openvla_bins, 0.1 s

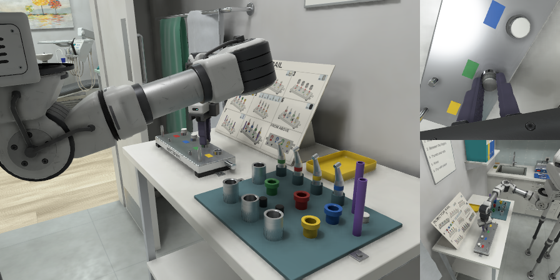R -15 -2 1009, 4 95 32, 38 -31 87, 19. Base. Camera 370, -5 -95 -32

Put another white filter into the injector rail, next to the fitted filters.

128 128 128 128 128 128 67 128 128 128
